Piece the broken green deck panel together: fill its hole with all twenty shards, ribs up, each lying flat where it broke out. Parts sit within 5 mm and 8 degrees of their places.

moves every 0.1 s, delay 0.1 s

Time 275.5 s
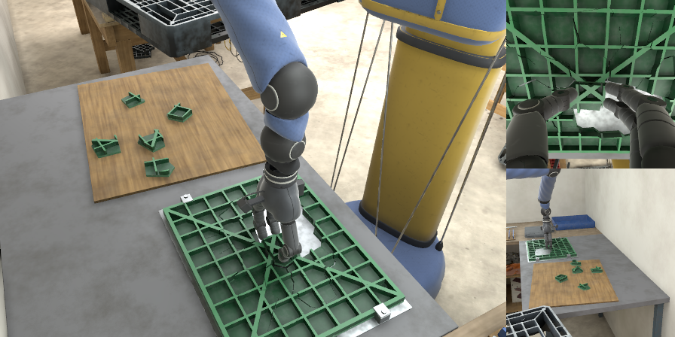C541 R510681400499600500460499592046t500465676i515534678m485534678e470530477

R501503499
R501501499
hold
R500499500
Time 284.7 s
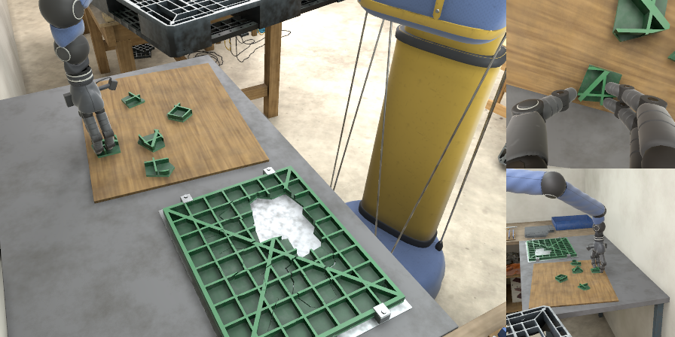C541 R395682491500600500556500417047t500465676i515534678m485534678e434544579

Rt500499500i500501500m500499500
Rt500503499i500498499m500498499
Rt500507498i500495499m500495499
Rt500511497i500493498m500493498
R502496500t500510498i500493499
R502494500m500492498
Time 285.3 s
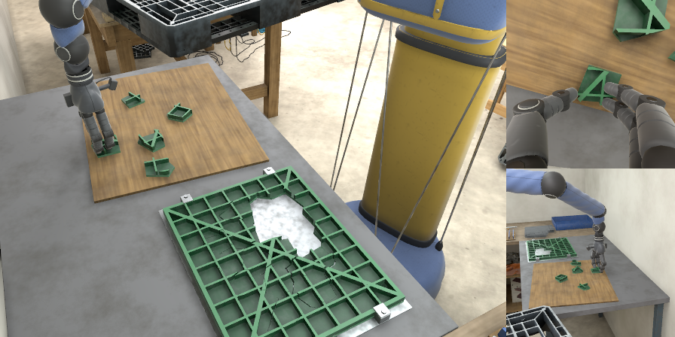C541 R395682491500600500556500417043t500466676i515532678m485532678e434544579

R501491500i500493499
R501489500e499496496
R501487500e499494496
R501485500
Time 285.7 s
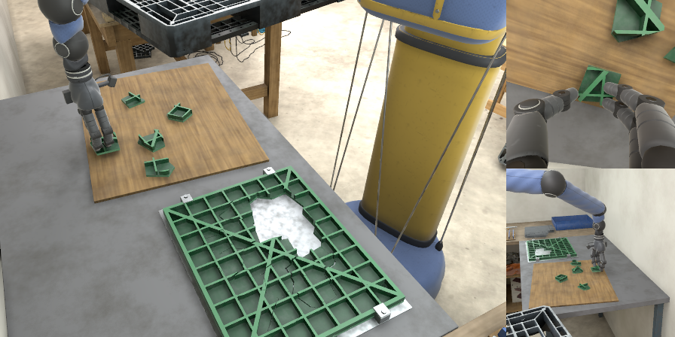C541 R395679491500600500556500417042t500467676i515531678m485532678e434542579

R502485500
R502489501
R501493500
hold
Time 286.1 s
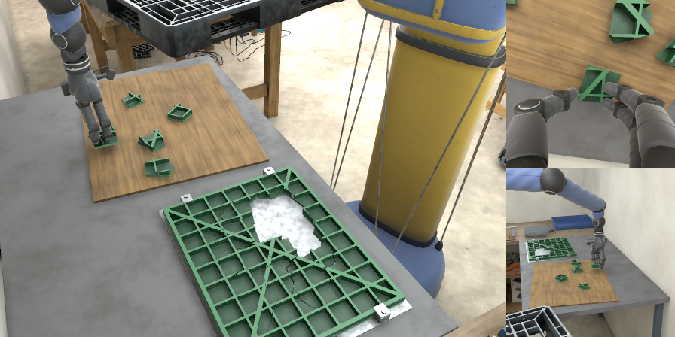C541 R395674491500600500556500417042t500467676i515531678m485532678e434539581

hold
hold
R505492499501497500500
R510486496500493501500
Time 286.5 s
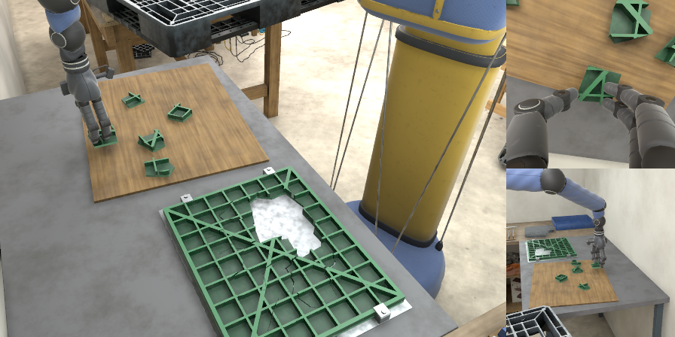C541 R395673491500600500556500417042t500467676i515531678m485532678e434539581

R519486490500486501500
R528490484500480500500
R536494478500472500500e498494483
R541496476500465500500e498493481
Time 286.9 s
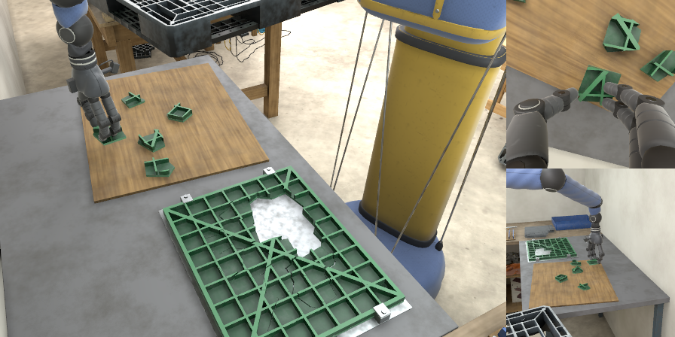C541 R402669487500600500572500431042t500467676i515531678m485532678e433536580

R542497475500462500500e499494479
R539498478501462500500e499496478
R536497479500461500500e500493478
R536499480500460499500
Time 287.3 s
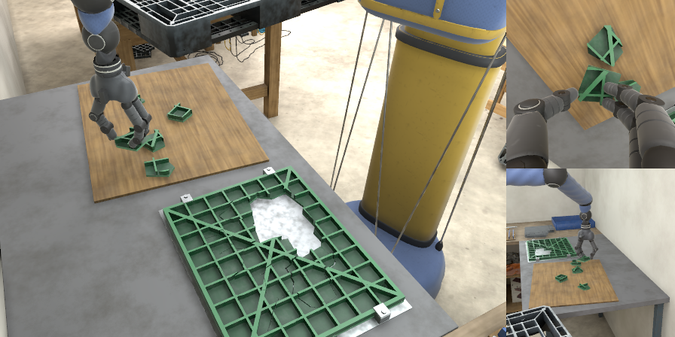C541 R419668476499600500598501481042t500467676i515531678m485532678e433532571

R535498480500460499500
R533499482500461500500
R532498481500460500500e502492477
R531499482500461499500e503492475
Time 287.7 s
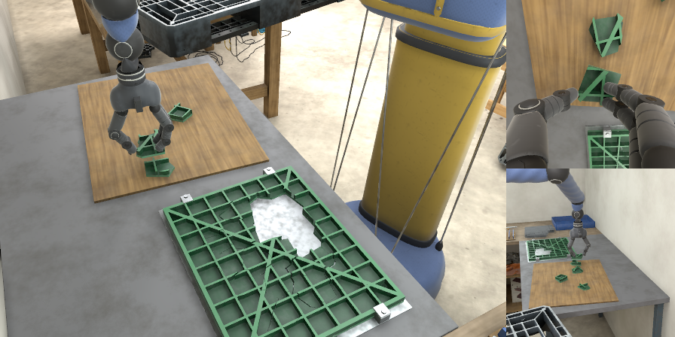C541 R434668467500600500591500541042t500467676i515531678m485532678e434529561

R531497483500461499500e504492474
R530497483500461500500
R531498482500460500500
R531499483500461500500
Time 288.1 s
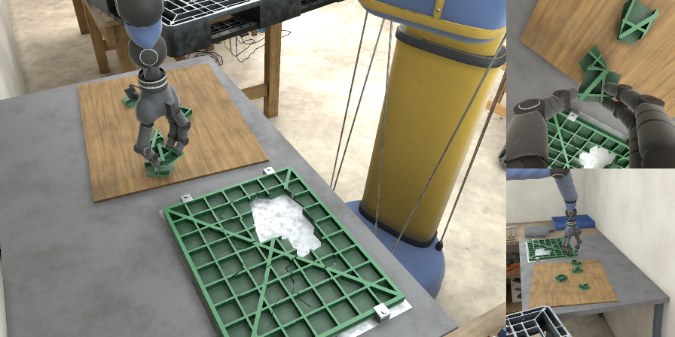C541 R447668459500600500550500586042t500467676i515531678m485532678e435524550

R530499483500461500500e507491472
R530499483500460500500
R531497482500460500500e505504479
R531497482499461500500e505510480
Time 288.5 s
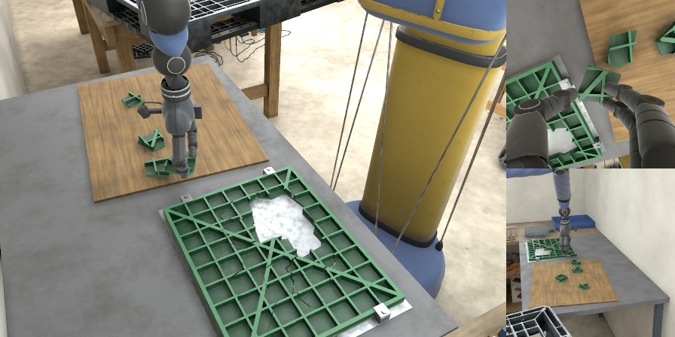C541 R460668451500600501491499600042t500467676i515531678m485532678e439520537

R531499483500461500500e507503476
R532499482500461500500e507510477
R534499481500460500500e508510476
R533498481500461500500
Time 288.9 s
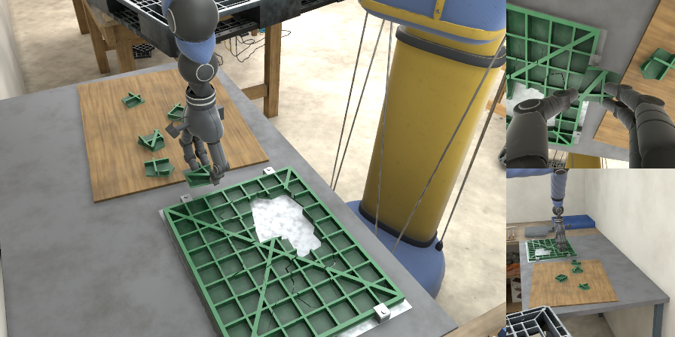C541 R474668443500600500435500576042t500467676i515531678m485532678e441523527

R535498479500461500500
R538499479500460500500
R539499478500461500500
R539499477500462500500
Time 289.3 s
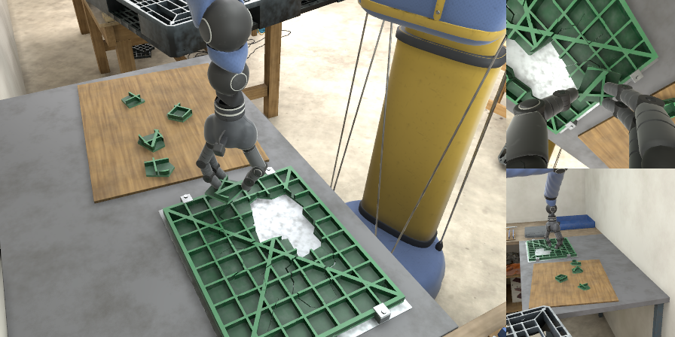C541 R489668433500600500403499525042t500467676i515531678m485532678e448521512

R537501479499467500500
R533503481499473500500e521497467
R527507485500479500500e518501472
R520510489500485500500
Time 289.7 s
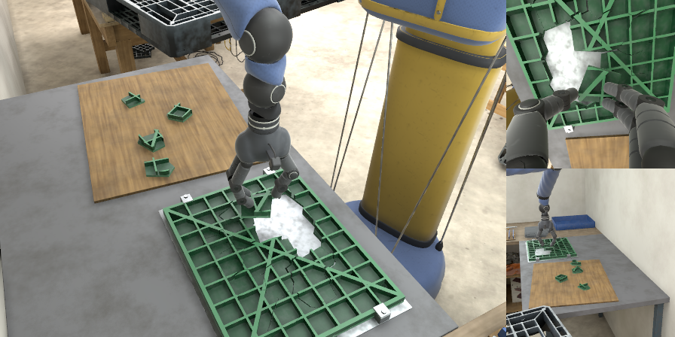C541 R505670424499600500404499474042t500467676i515531678m485532678e457518496

R512512494500490499500
R506510497499495500500
R503507500499498500500
R502504501
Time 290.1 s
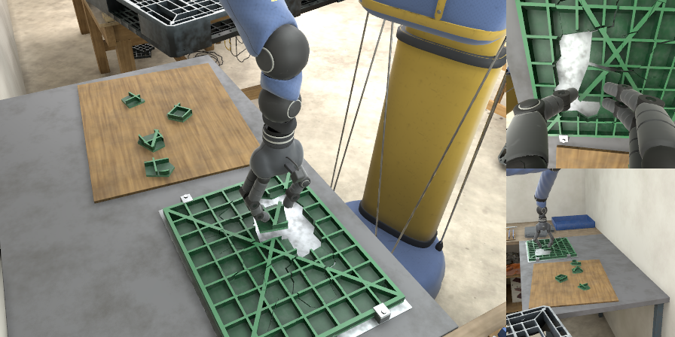C541 R510675420499600500409499458042t500467676i515531678m485532678e461521489

R501502500500500500500
hold
hold
R501499500
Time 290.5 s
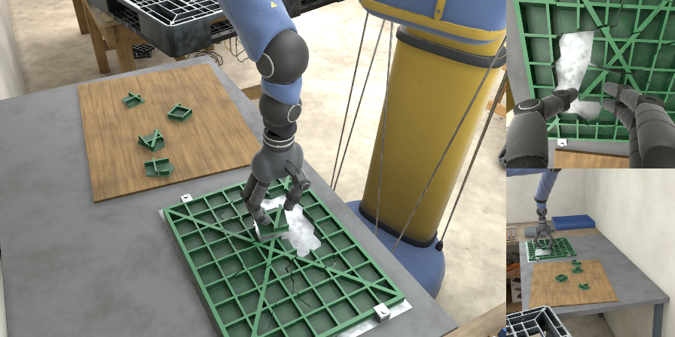C541 R510676420500600500410500457042t500467676i515531678m485532678e461523489

hold
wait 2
R501500500
R501501499
R501502499
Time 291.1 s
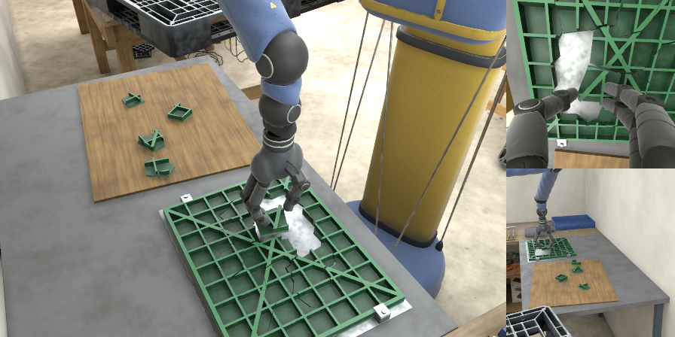C541 R510677420500600500410500457042t500467676i515531678m485532678e461523489

R501503500
R502503500
R502502500
R501501500
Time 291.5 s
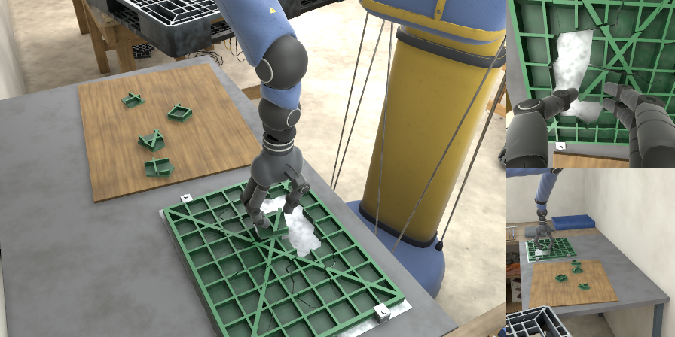C541 R510679420500600500410500457042t500467676i515531678m485532678e461524489

R501500500
hold
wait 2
R502501500
R502502500
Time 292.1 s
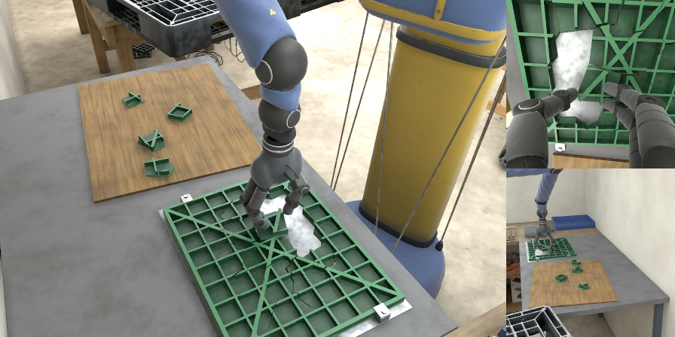C541 R510679420500600500410500457042t500467676i515531678m485532678e461525488

R502503500
R502504500
R502505501
R501505500
